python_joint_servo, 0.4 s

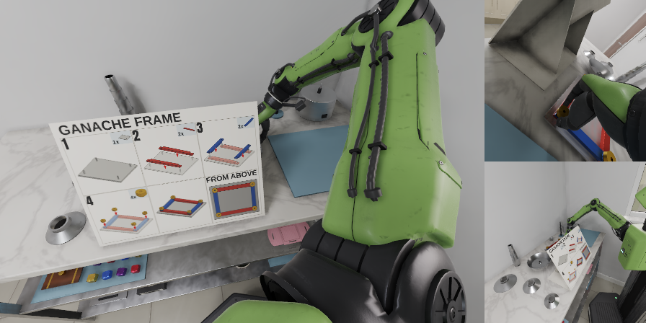R joints -45 127 82 53 70, 478 -392 41, 0 0 -100, 31 95 0, 15, tips 15 26 125, 15 68 126, 7 44 71, -10 42 64. Torso joints 599. Base. Head -38 48. Camera 112 -49 492, 53 -41 -74, -62 -79 0
arm.servo_j([-0.792, 2.216, 1.433, 0.933, 1.214])
arm.gripper.move(0.015)
arm.move_thumb(0.015, 0.026, 0.125)
arm.move_index(0.015, 0.068, 0.126)
arm.move_middle(0.007, 0.044, 0.071)
arm.move_ring(-0.010, 0.042, 0.064)
torso.move(0.599)
base.move(0.000, 0.000, 0.000)
head.move(-0.663, 0.839)

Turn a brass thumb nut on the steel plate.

arm.gripper.move(0.012)
arm.move_thumb(-0.002, 0.030, 0.125)
arm.move_index(0.031, 0.065, 0.126)
arm.move_middle(0.007, 0.044, 0.070)
